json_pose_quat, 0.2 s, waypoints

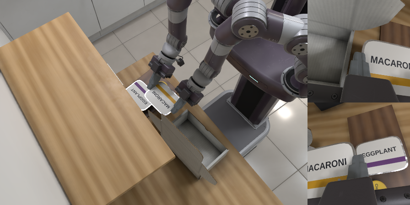R 438 -196 141, 69 11 -72, 5 -99 -10, 0. L 431 -52 140, 70 -3 -71, 6 -99 9, 0. Base. Camera 748 308 1194, -23 -37 -90, -79 61 -5
{"right": {"position": [0.438, -0.196, 0.141], "rotation": [0.055, -0.927, -0.005, -0.371], "gripper": 0.000}, "left": {"position": [0.431, -0.052, 0.140], "rotation": [0.032, 0.924, 0.045, 0.378], "gripper": 0.000}, "base": [0.000, 0.000, 0.000]}

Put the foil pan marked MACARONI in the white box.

{"right": {"position": [0.423, -0.117, 0.145], "rotation": [0.062, -0.927, -0.007, -0.370]}, "left": {"position": [0.418, 0.022, 0.145], "rotation": [0.035, 0.924, 0.049, 0.378]}, "base": [0.000, 0.000, -0.001]}
